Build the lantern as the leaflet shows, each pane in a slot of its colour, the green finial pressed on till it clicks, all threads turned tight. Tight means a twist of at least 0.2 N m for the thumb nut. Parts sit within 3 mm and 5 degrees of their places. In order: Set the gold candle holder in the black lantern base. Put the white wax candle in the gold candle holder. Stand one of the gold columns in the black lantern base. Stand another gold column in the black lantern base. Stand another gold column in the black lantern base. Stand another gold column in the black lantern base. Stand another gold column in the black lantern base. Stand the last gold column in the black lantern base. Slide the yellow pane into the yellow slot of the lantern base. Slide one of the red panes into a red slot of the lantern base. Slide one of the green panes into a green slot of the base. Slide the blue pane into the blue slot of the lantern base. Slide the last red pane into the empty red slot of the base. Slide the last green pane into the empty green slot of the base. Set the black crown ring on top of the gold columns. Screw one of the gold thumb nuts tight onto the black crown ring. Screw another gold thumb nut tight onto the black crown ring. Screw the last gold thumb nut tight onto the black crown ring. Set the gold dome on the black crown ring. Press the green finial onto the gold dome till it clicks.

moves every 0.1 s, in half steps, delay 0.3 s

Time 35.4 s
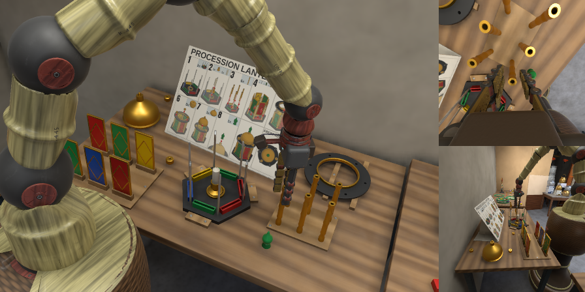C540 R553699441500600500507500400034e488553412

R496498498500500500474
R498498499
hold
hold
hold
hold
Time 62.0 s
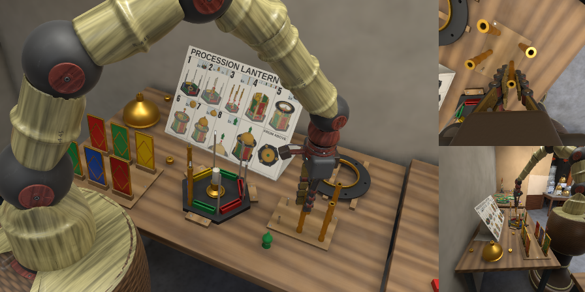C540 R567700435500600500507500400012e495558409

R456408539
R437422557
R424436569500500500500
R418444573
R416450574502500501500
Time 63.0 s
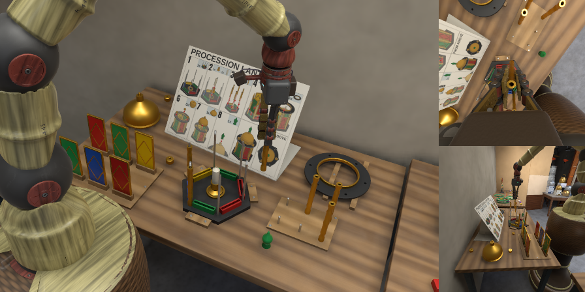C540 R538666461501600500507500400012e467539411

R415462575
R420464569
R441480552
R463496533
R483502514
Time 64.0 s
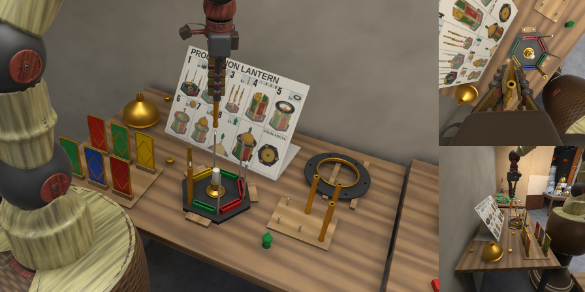C540 R508655488501600501507501400012e451534416

R502500496
hold
hold
hold
R499504497
R499512497
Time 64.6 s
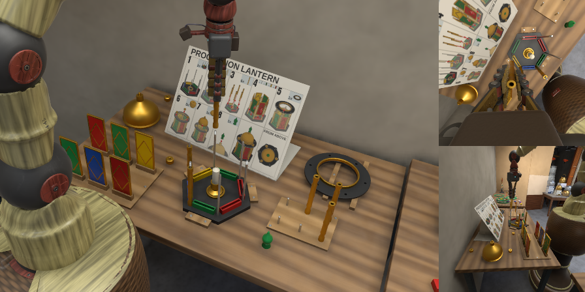C540 R508655488501600501507501400012e451534416

R499518497
R501520498
R501530498
R500544496
R499568497
R499588497
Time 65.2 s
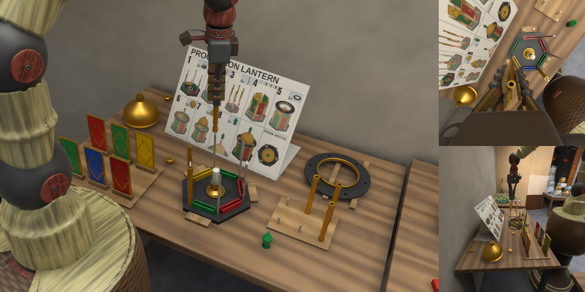C540 R508659488501600501507501400012e452535417

R501598498
R500598496502500501500
R500588496
R500576496
R498552495
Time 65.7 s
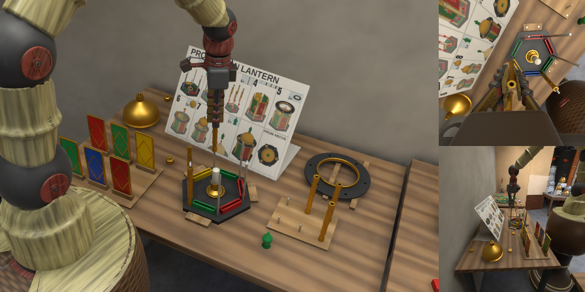C540 R508680488501600500507500400012e459542425

R497528497
R497510497
hold
hold
R500496496500500500519
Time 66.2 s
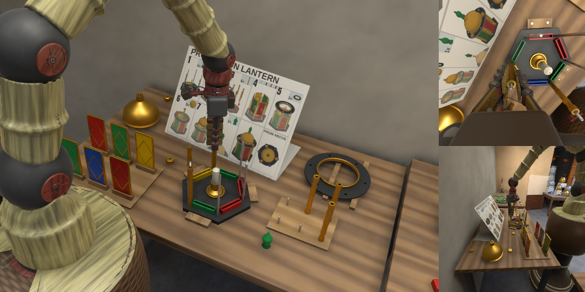C540 R508698488500600501507501400012e465550433

hold
hold
hold
R499496497
hold
hold
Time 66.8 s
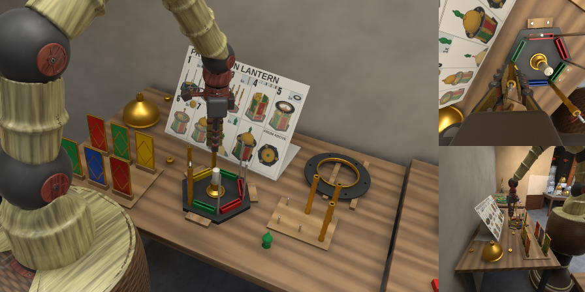C540 R508699488501600501507501400015e465551433

hold
hold
hold
R499468497
R502434496
R510404492
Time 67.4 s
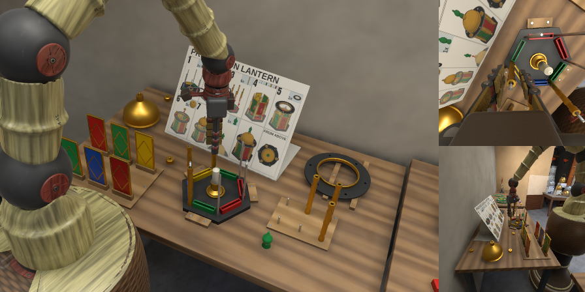C540 R508699488501600501507501400032e465551433

R524398482500500500503
R560428466
R593468450
R613496442
R613506440
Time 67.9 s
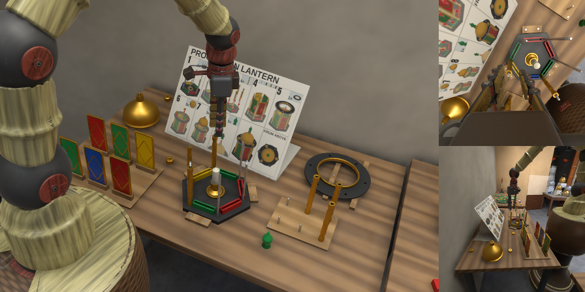C540 R510681486501600502507502400032e460543424

R610510438498500499500
R608510437
R610510438498500499500
R610510438
R609514440
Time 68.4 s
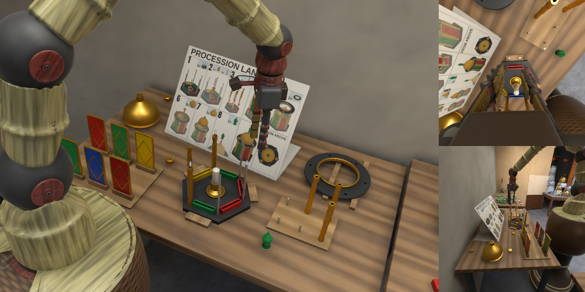C540 R541679470500600501507501400035e472545420

R601516443
R580518455
R554516470
R523508484
R505500494
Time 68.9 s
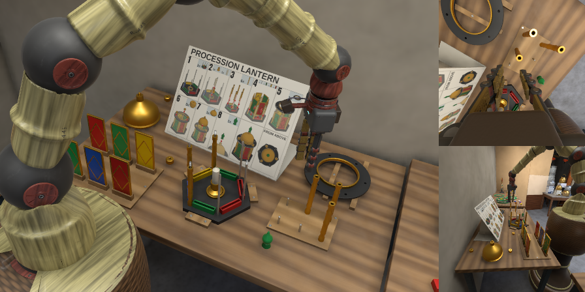C540 R567683456499600501507501400035e490554416

hold
hold
hold
hold
R497496501
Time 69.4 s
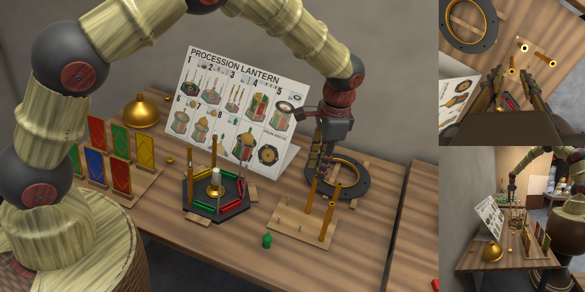C540 R575685451500600500507500400035e495557415

R495496502
hold
hold
hold
R498518499
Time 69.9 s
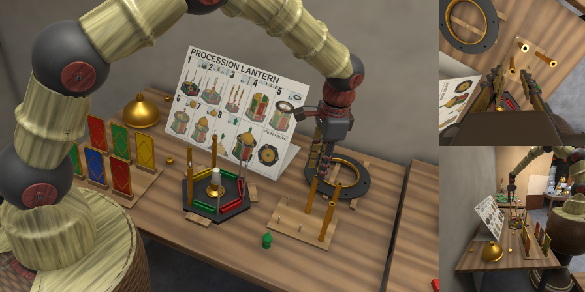C540 R575685452500600500507500400035e495557415

R498540499
R496554498
R498552499
R498540499
R496526498
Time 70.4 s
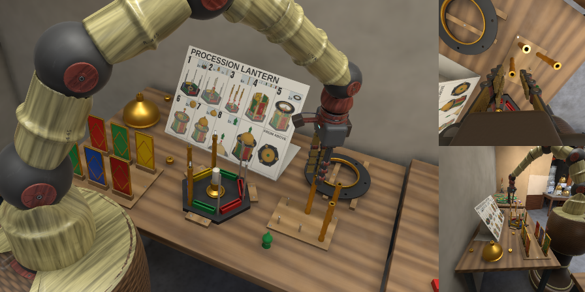C540 R575692452500600500507500400035e497560416

R496508498
R496500498
hold
R497496501500500500473
R497496501
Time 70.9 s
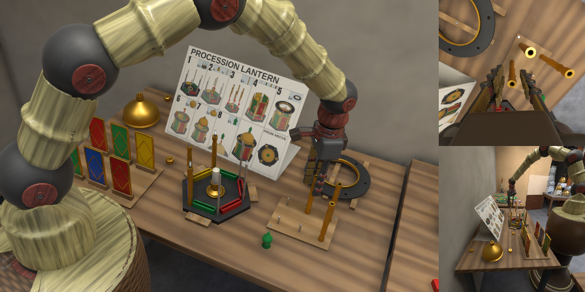C540 R575700451500600500507500400035e500565418

hold
hold
R496496498
hold
hold
hold
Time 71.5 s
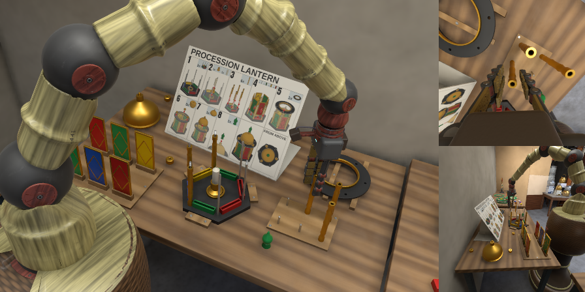C540 R575700452500600500507500400030e500565418

hold
hold
hold
hold
R497496501500500500504
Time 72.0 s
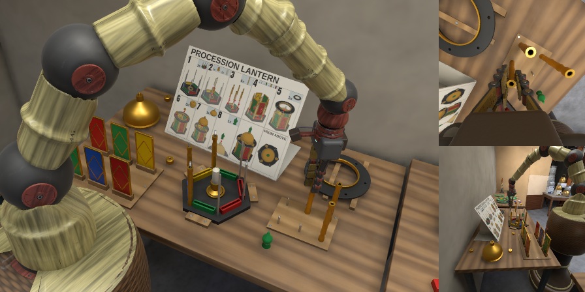C540 R575700451500600500507500400013e500565418

hold
hold
hold
R496496498
hold
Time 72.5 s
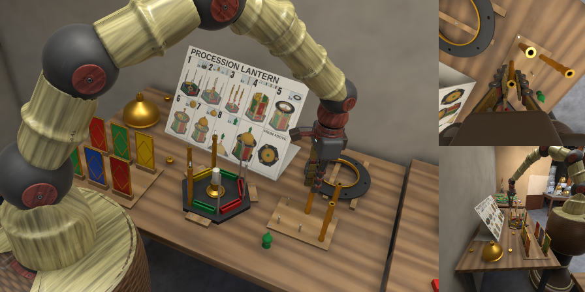C540 R575700451500600500507500400012e500565418

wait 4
R496494500
hold
hold
hold
R498476499
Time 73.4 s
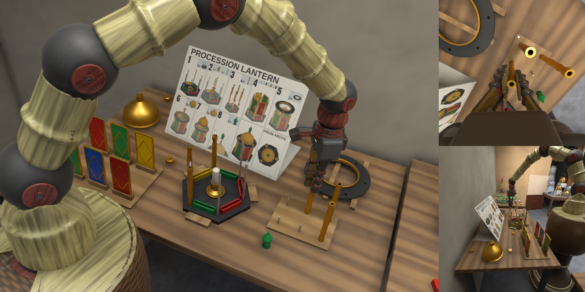C540 R575700451500600500507500400013e500564418

R494452499
R481430498
R460422495
R433422493
R411430492
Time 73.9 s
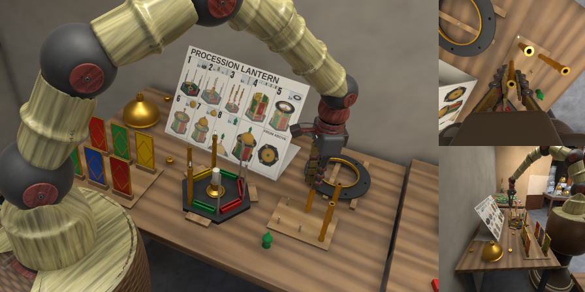C540 R574696451500600500507500400013e498562417

R399438491
R395442489
R395444489
R395446489
R395446489
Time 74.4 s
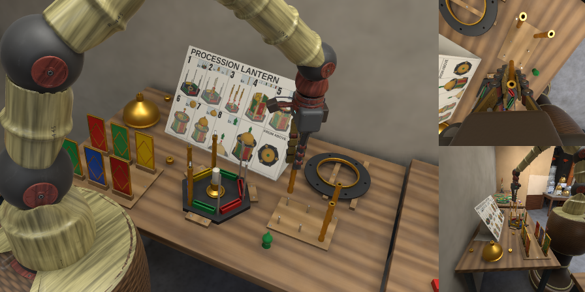C540 R556677450501600501507500400012e480546411

R394446491
R395446489
R401452490
R426472493
R454490494
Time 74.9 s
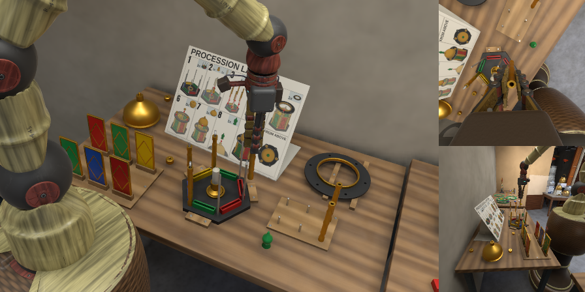C540 R528663447501600500507500400012e455533402

R479500497
hold
hold
hold
hold
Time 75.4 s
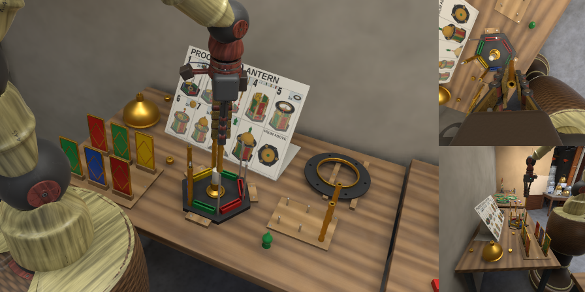C540 R511657446500600500507500400012e441529395

hold
hold
R501498498
hold
hold
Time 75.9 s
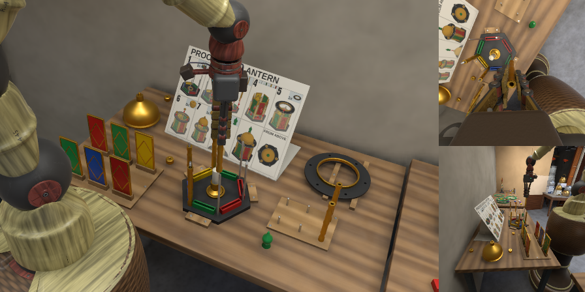C540 R511657446500600500507500400012e441529395

R499496497
hold
R499500497
R502508496
R502514496
R501516498
R499524497
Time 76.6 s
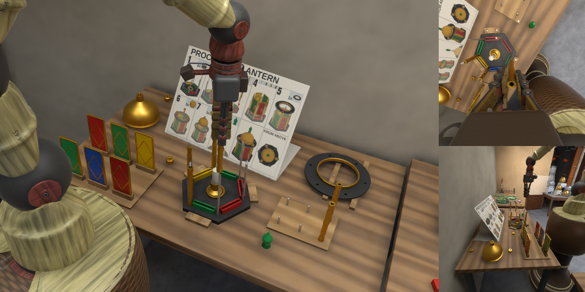C540 R511658446500600500507500400012e441529395

R499534497
R499554497
R498576499
R498592499
R499598497
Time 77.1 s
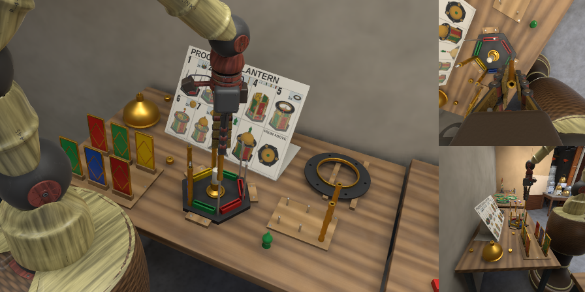C540 R511666446500600500507500400012e445531397

R497592497
R497580497
R497560497
R497538497
R497518497
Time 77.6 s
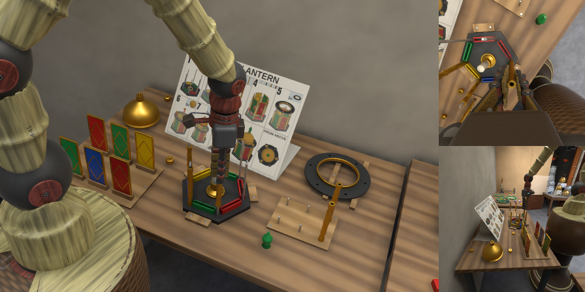C540 R512691446499600500507500400012e458539407

hold
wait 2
R498498499500500500519
hold
R499496497
hold
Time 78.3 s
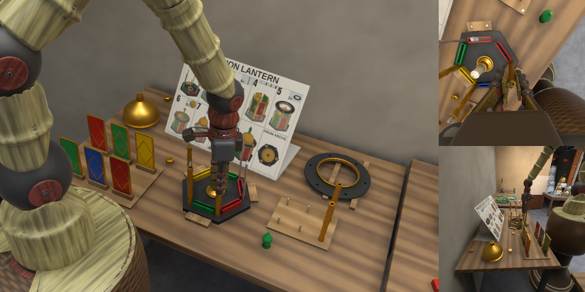C540 R512699446500600500507500400012e464543411

hold
hold
hold
R498498499
hold
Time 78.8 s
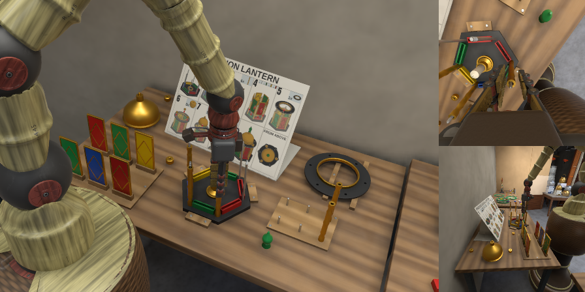C540 R512699446500600500507500400032e464543411

hold
R498470499
R501440498
R509412495
R524408491500500500503
R562438484
R599476477
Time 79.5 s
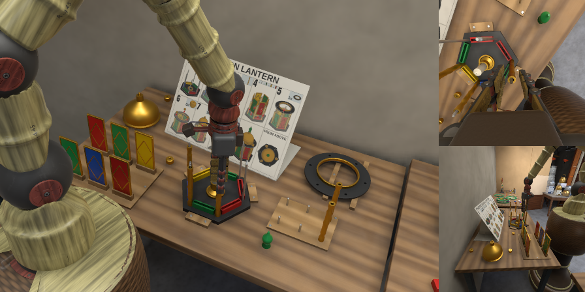C540 R512693446500600500507500400032e460540408

R617500470499500502500
R620504469
R616504467
R613502466
R614502468
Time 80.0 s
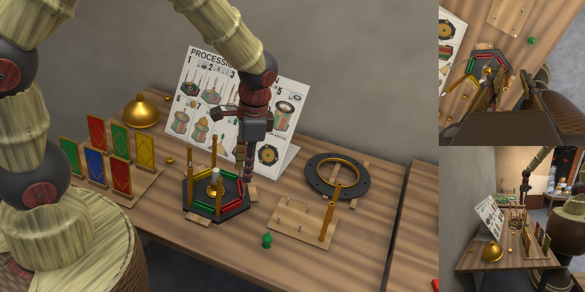C540 R527680442500600501507501400035e465539405

R613504470
R613504470
R606506471
R578512479
R545516488
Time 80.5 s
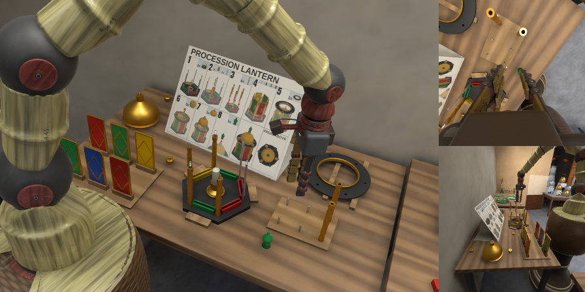C540 R562682432499600501507501400035e485548405

R518508495
hold
hold
hold
hold
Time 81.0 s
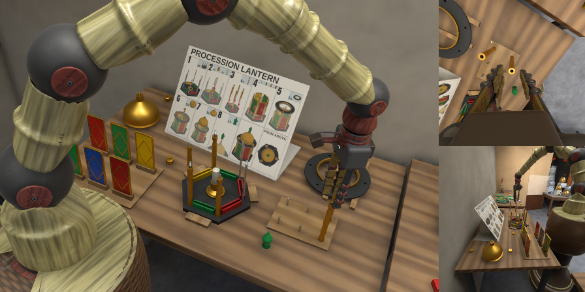C540 R580685428499600500507500400035e497556404

hold
hold
R497496501
hold
hold
